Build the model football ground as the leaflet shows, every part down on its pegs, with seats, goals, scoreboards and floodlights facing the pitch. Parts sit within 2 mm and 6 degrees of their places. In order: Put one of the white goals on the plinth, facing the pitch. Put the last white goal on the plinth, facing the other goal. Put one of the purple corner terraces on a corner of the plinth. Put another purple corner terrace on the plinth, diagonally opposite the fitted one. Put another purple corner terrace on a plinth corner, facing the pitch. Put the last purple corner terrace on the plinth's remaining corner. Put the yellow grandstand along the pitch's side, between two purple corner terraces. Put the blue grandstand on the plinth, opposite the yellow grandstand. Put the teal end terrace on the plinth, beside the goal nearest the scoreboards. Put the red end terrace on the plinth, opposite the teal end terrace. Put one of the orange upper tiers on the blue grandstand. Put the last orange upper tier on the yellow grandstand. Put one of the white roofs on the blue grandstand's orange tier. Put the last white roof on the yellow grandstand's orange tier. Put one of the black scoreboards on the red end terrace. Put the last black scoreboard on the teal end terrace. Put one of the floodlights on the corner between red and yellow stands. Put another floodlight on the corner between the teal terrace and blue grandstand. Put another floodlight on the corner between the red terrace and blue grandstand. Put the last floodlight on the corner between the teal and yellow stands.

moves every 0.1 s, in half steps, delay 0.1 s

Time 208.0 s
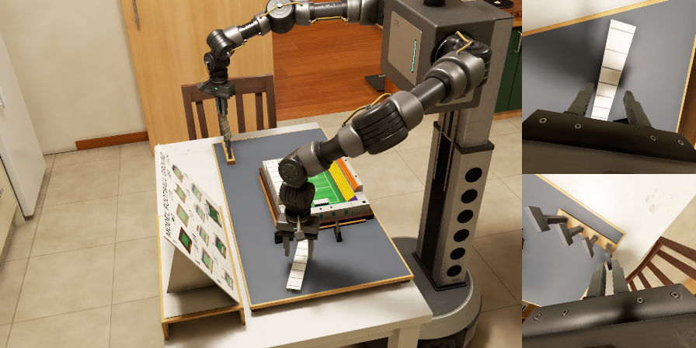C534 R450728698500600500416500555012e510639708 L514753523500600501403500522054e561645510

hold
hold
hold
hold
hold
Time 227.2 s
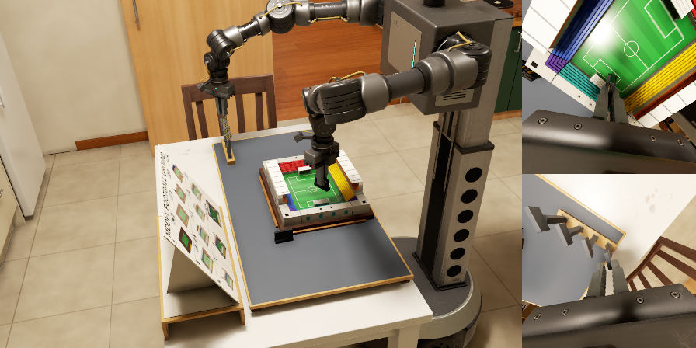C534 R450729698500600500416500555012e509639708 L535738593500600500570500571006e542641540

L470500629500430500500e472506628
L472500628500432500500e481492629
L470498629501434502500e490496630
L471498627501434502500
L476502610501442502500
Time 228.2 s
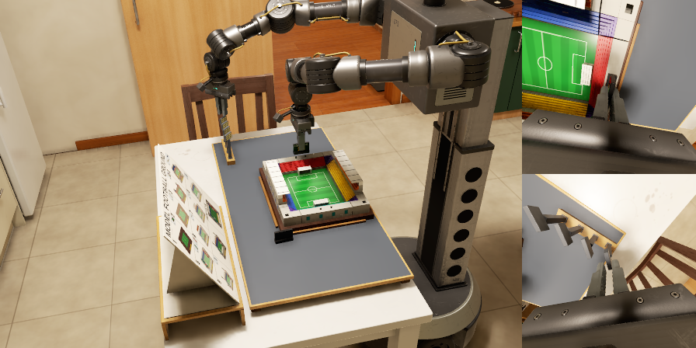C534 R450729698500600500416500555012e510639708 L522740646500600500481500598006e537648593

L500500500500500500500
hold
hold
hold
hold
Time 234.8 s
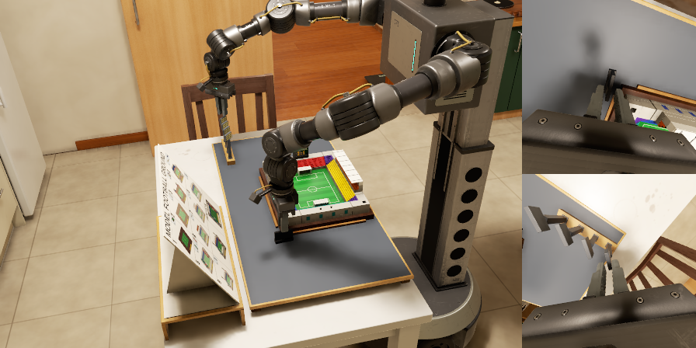C534 R450729698500600500416500555012e510639708 L504750550500600500475500597020e549645526

hold
hold
hold
L501508502
L501518504
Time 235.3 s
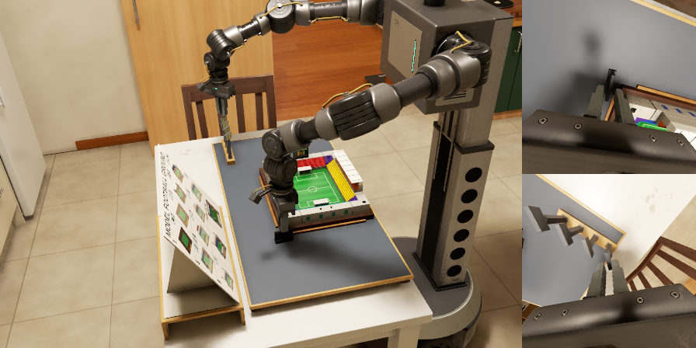C534 R450729698500600500416500555012e510639708 L504749550500600500475500597020e549645526

L501530504
L501536502
L503536501
L500526500
L500514500
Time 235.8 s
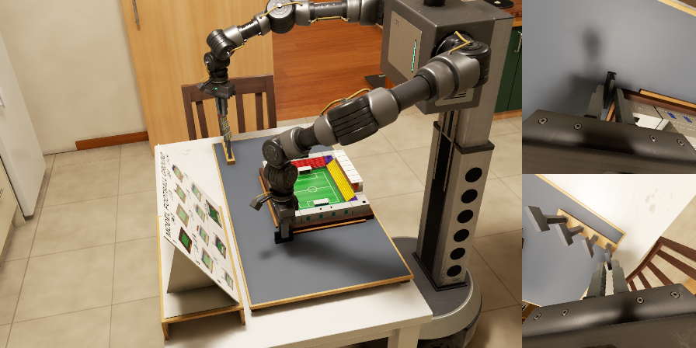C534 R450729698500600500416500555012e510639708 L504756551500600500474500597020e548650528

L500504500
hold
L503500501500498500480
hold
L500500500
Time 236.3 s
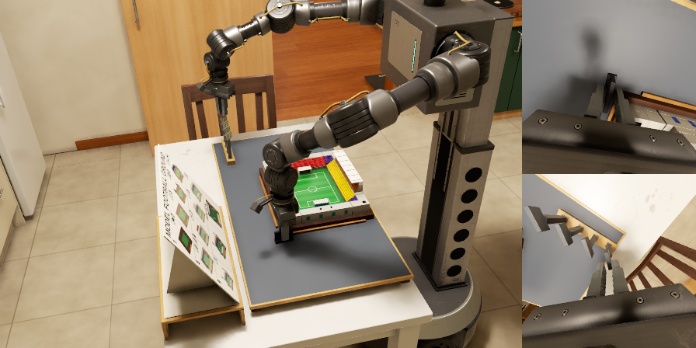C534 R450729698500600500416500555012e510639708 L504758551500600500474500597020e548652529

hold
hold
hold
hold
hold
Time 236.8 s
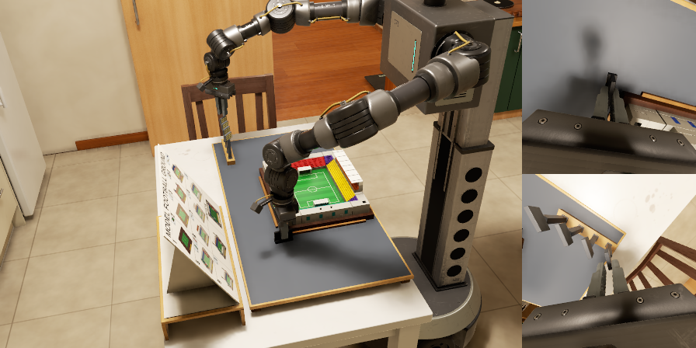C534 R450729698500600500416500555012e510639708 L504758551500600500474500596006e548652529

L500490500
L500480500
L500464500
L505450502
L521438511500502500500
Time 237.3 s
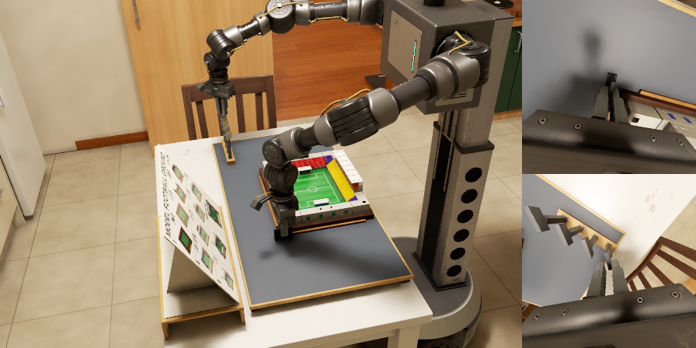C534 R450729698500600500416500555012e510639708 L504755551500600500474500597006e548649528

L538436522
Re500500500 L563444536499504498500e515454473
L582454548499504498500e512462476
L597470557499504498500e510478481
Re498500501 L602482560502504499500e506492489
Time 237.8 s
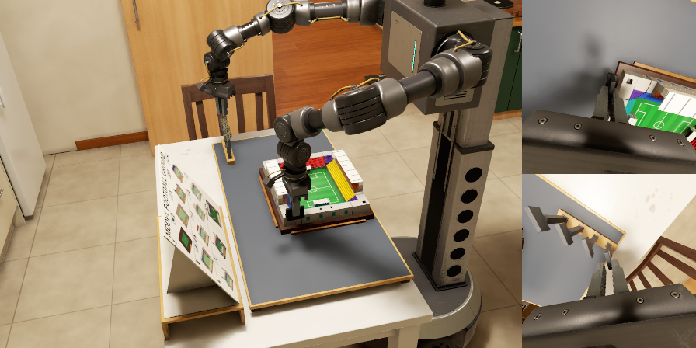C534 R450729698500600500416500555012e509639708 L516740558500600500476500597006e552638521

L593496552501504497500
L577504545501504497500
L551512532499504498500
L528516517500502500500
L513512506
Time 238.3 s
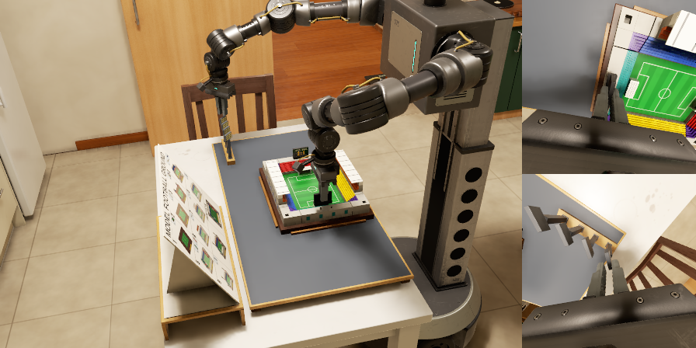C534 R450728698500600500416500555012e509639708 L536739570500600500480500598006e552639521

hold
hold
hold
hold
hold
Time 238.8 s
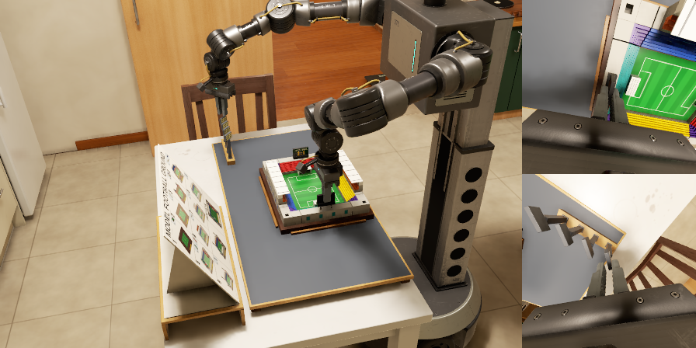C534 R450728698500600500416500555012e509639708 L538741571500600500480500598006e552640521

hold
hold
hold
hold
hold
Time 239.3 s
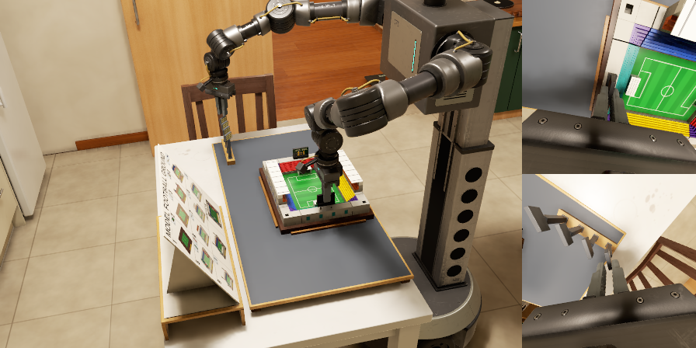C534 R450728698500600500416500555012e510639708 L538741571500600500480500598006e552640521

L501502502
L501506502
L503510501
L502512499
L502512499
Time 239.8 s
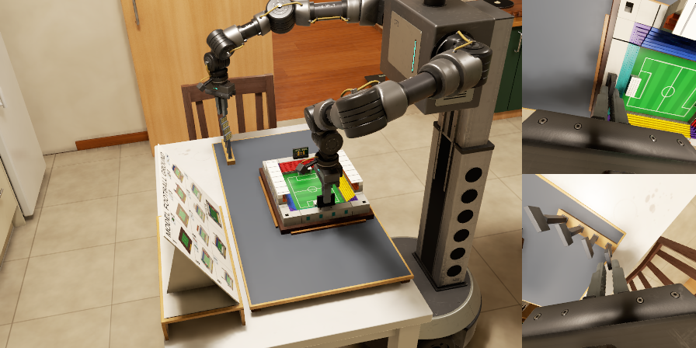C534 R450729698500600500416500555012e510639708 L538742571500600500480500598006e552641521

L500510500
L500510500
L500510500
L500508500
hold
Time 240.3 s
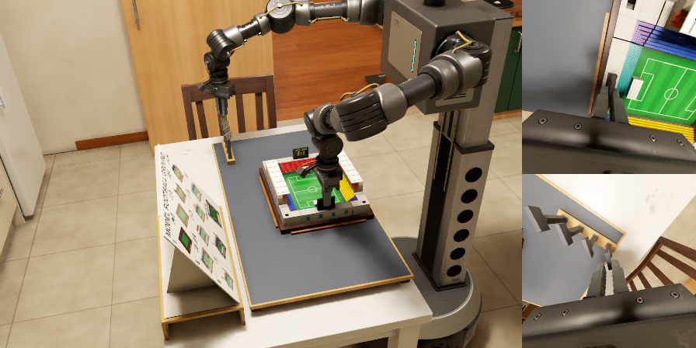C534 R450729698500600500416500555012e510639708 L538745571500600500480500598006e552643521

L500502500
hold
hold
hold
hold
hold
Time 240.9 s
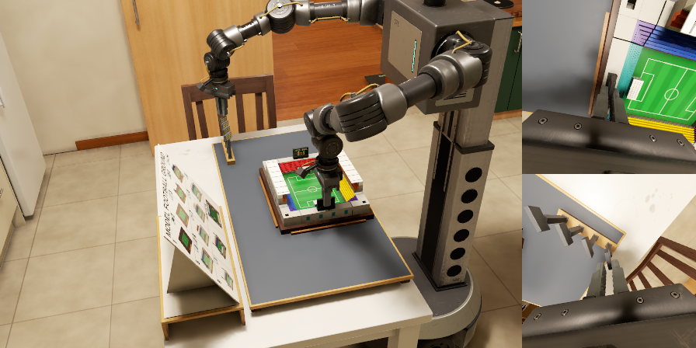C534 R450729698500600500416500555012e510639708 L538745571500600500480500598006e552644521

hold
hold
hold
hold
hold
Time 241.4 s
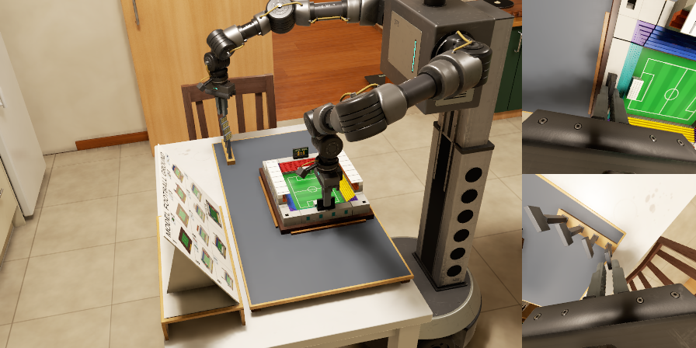C534 R450729698500600500416500555012e510640708 L538745571500600500480500598006e552644521

hold
hold
hold
hold
hold
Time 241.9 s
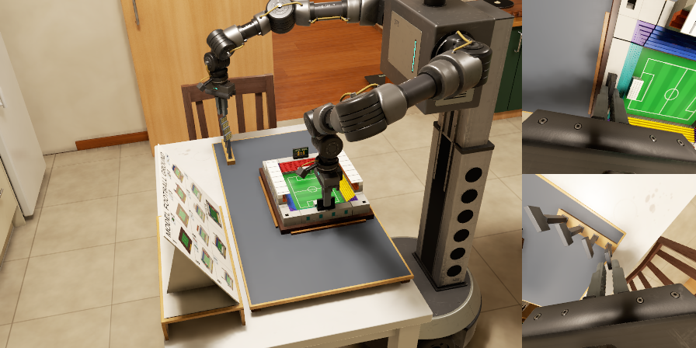C534 R450728698500600500416500555012e510639708 L538745571500600500480500598006e552644521

hold
hold
R499508498
R499518498
R499530498
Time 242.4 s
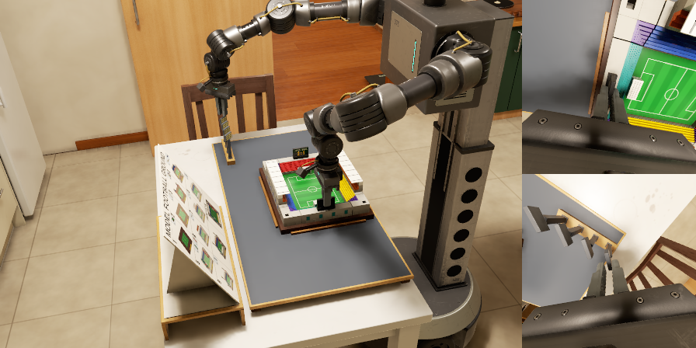C534 R450729698500600500416500555012e509640708 L538745571500600500480500598006e552644521

R499534498
R499530498
R500524500
R500512500
hold
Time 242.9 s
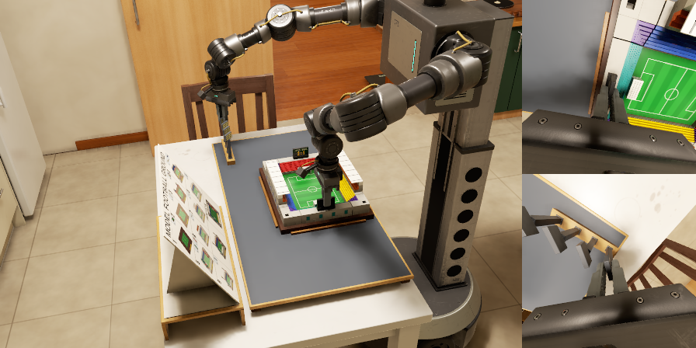C534 R450737698500600500416500555012e510646705 L538745571500600500480500598006e552643521

hold
R500500500500502500488 L500502500500500500510
L500502500500500500509
hold
hold
hold
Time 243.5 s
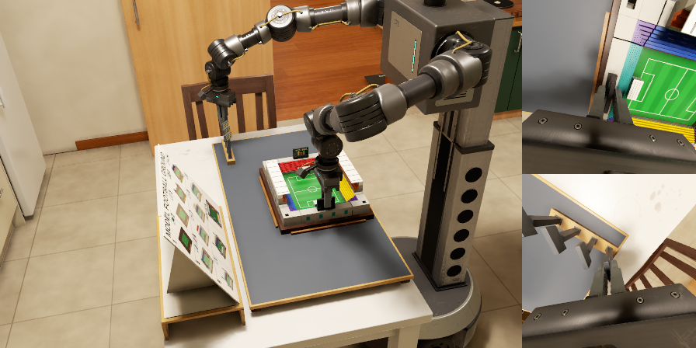C534 R450737698500600500417500556007e510646705 L538745571500600500480500598015e552644521

hold
R500490500 L500490500
R500478500 L502480499
R500458500 L502460499
R502438499 L503444497
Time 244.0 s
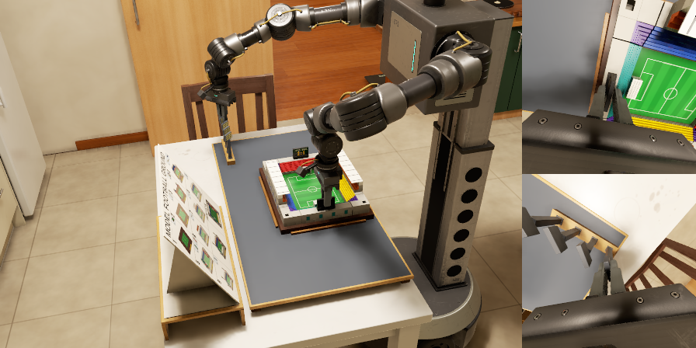C534 R450735698500600500417500556007e510644706 L538743571500600500480500598015e552642521

R506406498498502501500 L507444485
R511384496498504501500 L515454466
R517384494499506498500 L530468433e547464444
R520400490501508497500 L540478403e574474418
R532430483501514497500 L545484389e593484407
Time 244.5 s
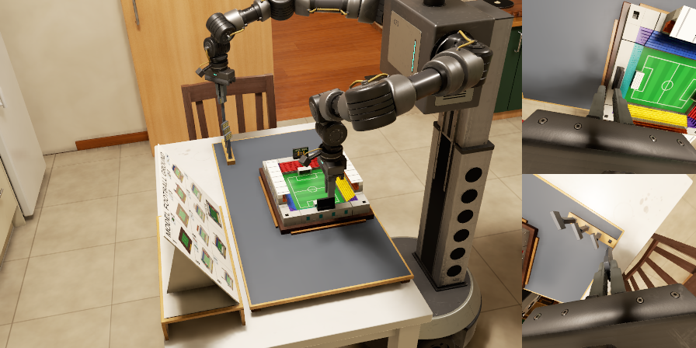C534 R452712697499600499418500558007e511627713 L541732564500600500480500598015e558633514

R549462477500520500500e516458547 L545486389e597492412
R577490466500534500500e521462565 L540486403e593490428
R601510457499544498500e521478565 L533488425
R616518451497550499500e516488554 L525492448
R621522447499554498500e513494540 L515496466
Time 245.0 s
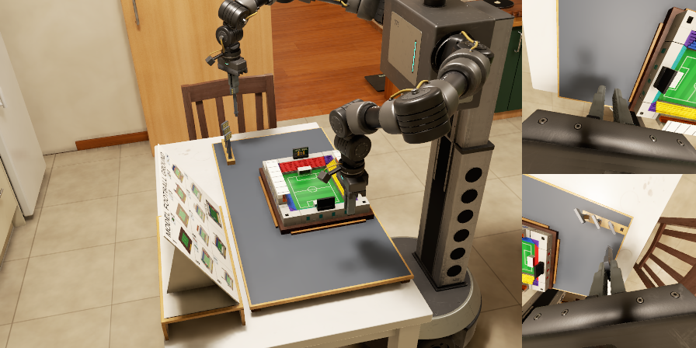C534 R467703690499600500434499575007e514617725 L552728539500600500480500598015e581630494

R620524445499554498500e507504523 L506500483
R618524444499552498500e501508508 L502500493
R620524445499554498500e497500493
R620524445499554498500e492498473
R620524445499552498500e488506462
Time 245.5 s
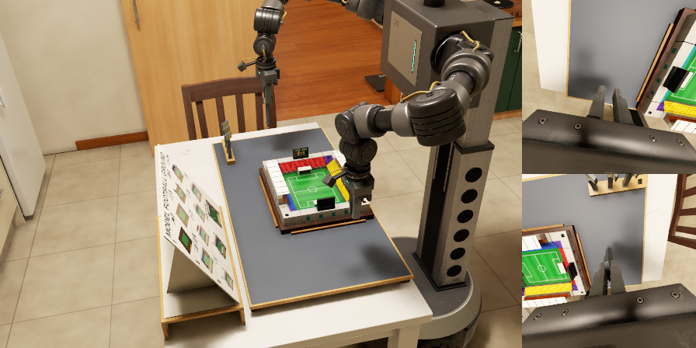C534 R498709677499600500475500597007e516617730 L554727535500600500480500598015e586630492

R622524445499552498500
R620522445499554498500
R619522446499554498500 L500500500
R619524446499554498500
R616524449499552498500e488516385
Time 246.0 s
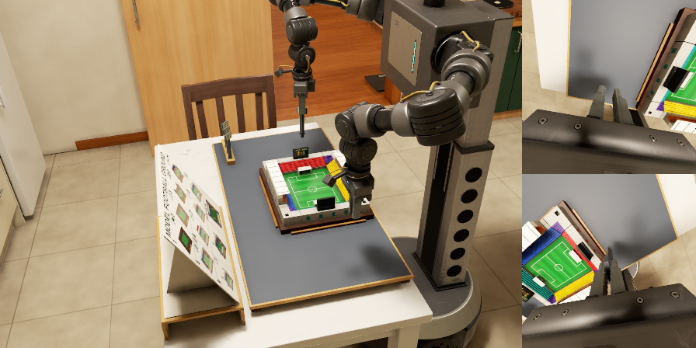C534 R528715664499600500520500598007e512620716 L554727535500600500480500598015e586630492

R604522454499546498500
R584520462500538500500
R555520475500524500500
R530520489499514498500
R512512498
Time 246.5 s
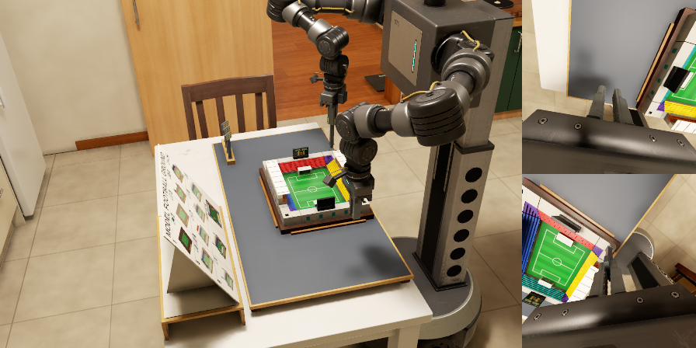C534 R551720653499600500553501585007e511624690 L554728534500600500480500598015e586630492

hold
R500500500
hold
hold
hold
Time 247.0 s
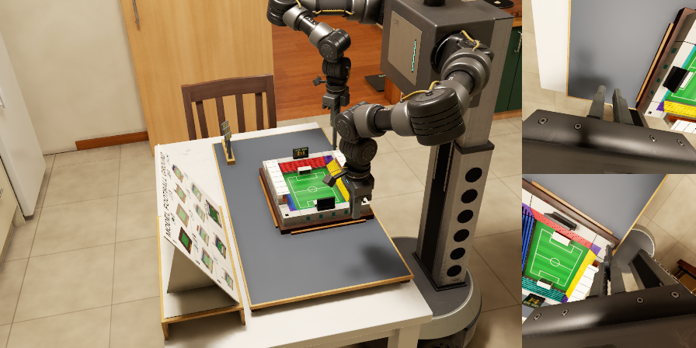C534 R553722653500600499555500583007e511626688 L554727535500600500480500598015e586630492

hold
hold
hold
hold
hold
hold
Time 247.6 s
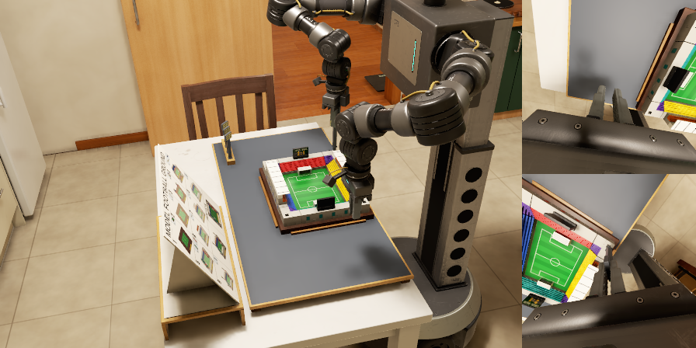C534 R553722653500600499555500583007e511626688 L554727535500600500480500598015e586630492

hold
hold
hold
hold
hold
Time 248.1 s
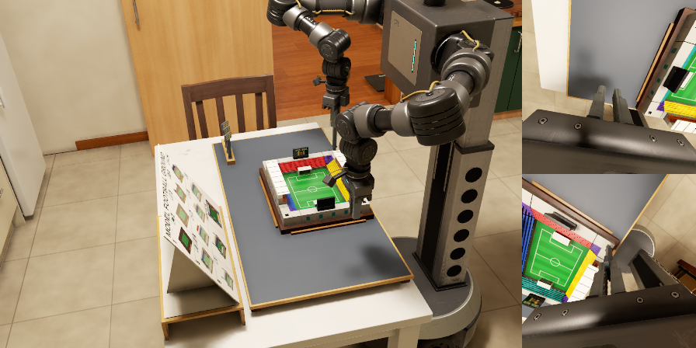C534 R553722653500600499555500583007e511626688 L554727535500600500480500598015e586630492

hold
R500502500
R497506499503500501500
R497508499
R497510499
R500510500
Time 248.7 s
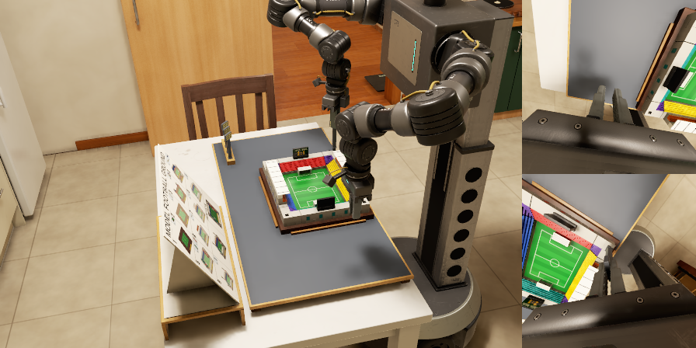C534 R552723653500600501555500583007e511627687 L554727535500600500480500598015e586630492

R501510502
R501508502
R500510500
R500510500
R500510500
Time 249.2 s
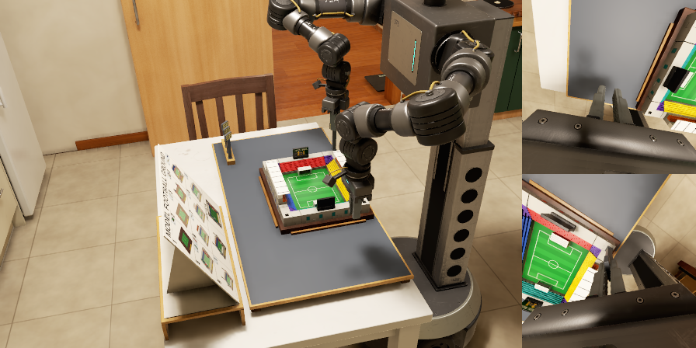C534 R552725653500600500555500583007e511630687 L554727535500600500480500598015e586630492

R500510500
R500510500
R500508500
hold
hold
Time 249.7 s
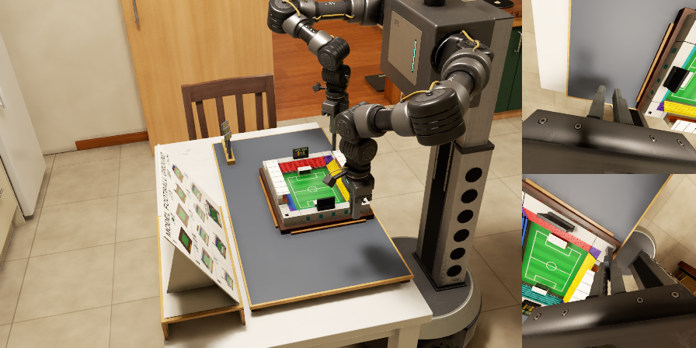C534 R552728653500600501555500583007e511632687 L554727535500600500480500598015e586630492

hold
hold
hold
hold
hold
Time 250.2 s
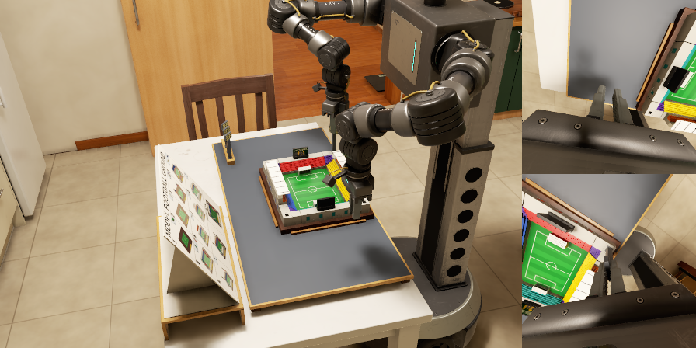C534 R552728653500600501555500583007e511632687 L554727535500600500480500598015e586630492

hold
R500500500
hold
hold
hold
